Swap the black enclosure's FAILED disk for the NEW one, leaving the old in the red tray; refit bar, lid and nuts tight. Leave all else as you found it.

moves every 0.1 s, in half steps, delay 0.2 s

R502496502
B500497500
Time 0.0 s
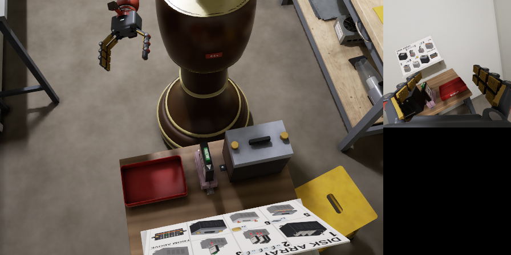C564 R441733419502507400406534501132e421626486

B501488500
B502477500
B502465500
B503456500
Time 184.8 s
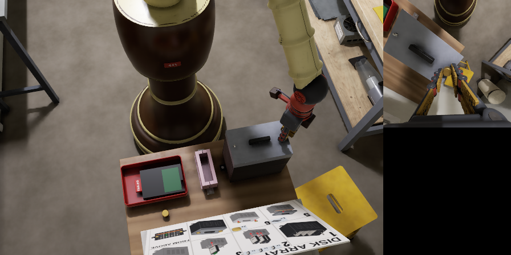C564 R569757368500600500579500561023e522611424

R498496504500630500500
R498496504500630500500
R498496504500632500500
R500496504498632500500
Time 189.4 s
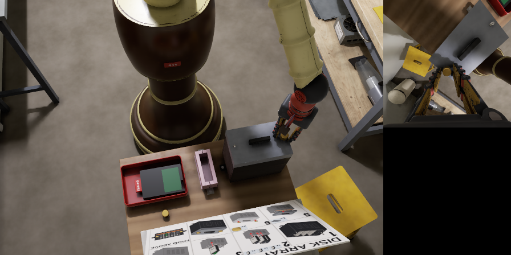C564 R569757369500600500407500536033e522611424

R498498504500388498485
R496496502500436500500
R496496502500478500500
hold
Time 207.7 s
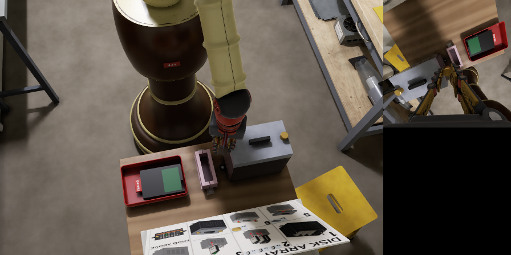C564 R521747355499600499400499509023e494600420

R524524517500476498500
R507526507500492498500
R496518502
hold
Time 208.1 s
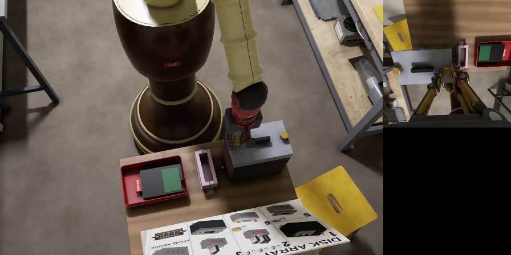C564 R530752360499600500402499480023e500602421

R498496502
hold
hold
R498498502500498500500
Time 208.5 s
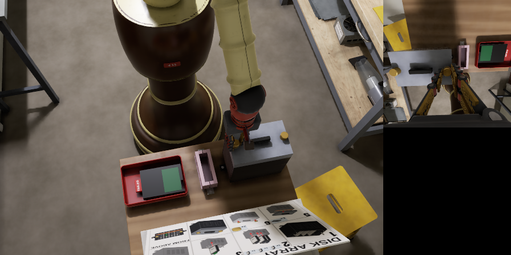C564 R529753360500600500402500480023e500603421

R496500504500496500500
R494502503500496500500
R496504504
R498506502
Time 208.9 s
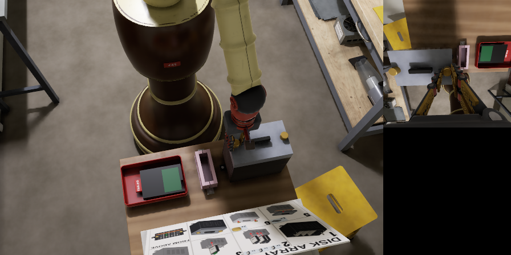C564 R529754361500600500402500478023e501603421

R498508502
R498496502
hold
hold
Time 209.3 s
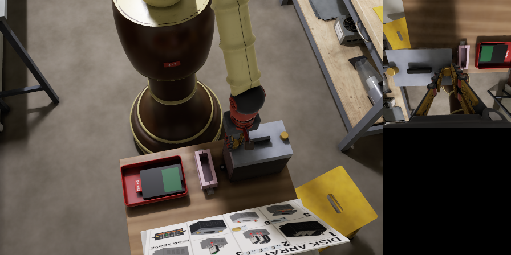C564 R529755361500600500402500478023e501604420

hold
hold
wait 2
R498498502
R498500502
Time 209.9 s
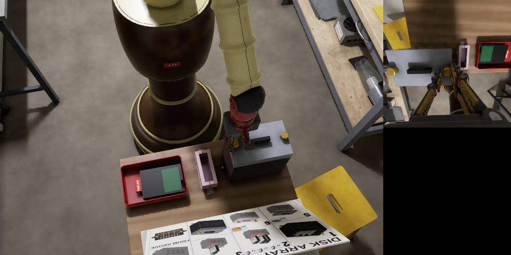C564 R529755361500600500402500478023e501603420

R498502502
hold
hold
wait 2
R496502502
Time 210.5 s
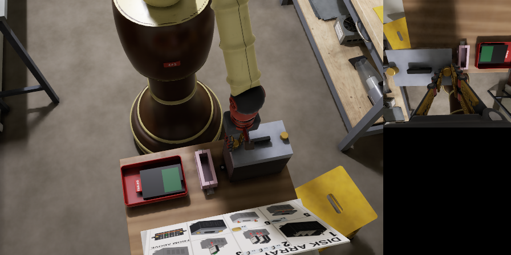C564 R529755361500600500402500478023e501604420

R498502504
hold
R500500502
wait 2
R498502502
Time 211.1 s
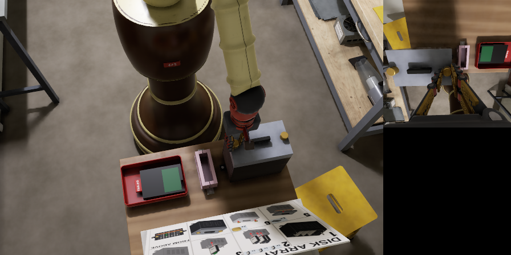C564 R529755361500600500402500478023e501604420

hold
hold
R498500502
hold
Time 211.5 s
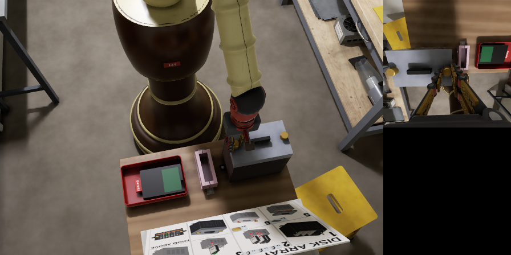C564 R529755360499600500402499478023e501604420

R498500504
R498500504
R496502502
hold
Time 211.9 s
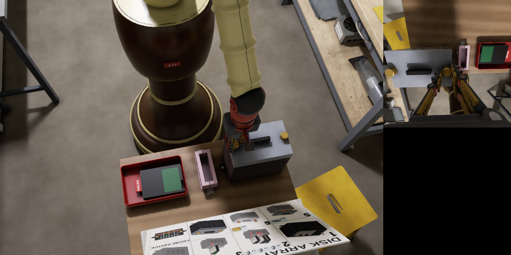C564 R529756360499600500402499478023e501604420

R498502502
R498504502
hold
hold
